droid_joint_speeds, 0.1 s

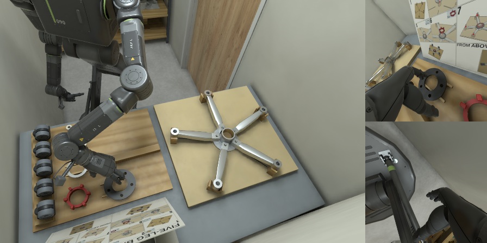R joints -21 5 -3 57 6 -66 60, -41 -211 488, -65 53 -54, 3 -69 -72, 96, tips 15 -12 123, 21 106 124, 4 106 125, -12 107 122, -28 104 102. L joints 78 25 -98 62 59 -98 132, 560 287 895, 0 0 -100, 4 -100 0, 88, tips 15 4 125, 23 -98 127, 6 -99 126, -10 -40 66, -22 -39 60. Torso joints 363. Base. Camera 812 534 1776, -55 -1 -84, -19 98 11

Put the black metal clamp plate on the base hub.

[0.00, 0.00, 0.00, 0.00, 0.00, 0.00, 0.00, 0.00, 0.000, 0.000, 0.000, 0.000, 0.000, 0.000, 0.000, 0.000, 0.000, 0.000, 0.000, 0.000, 0.000, 0.000, 0.000, 0.11, 0.35, -0.09, 0.60, -0.25, 0.29, -0.51, 0.27, -0.003, -0.038, 0.001, 0.000, 0.000, 0.000, 0.000, 0.043, 0.001, 0.000, 0.000, 0.000, 0.000, 0.000, 0.000, 0.000, 0.000, 0.000, 0.00]
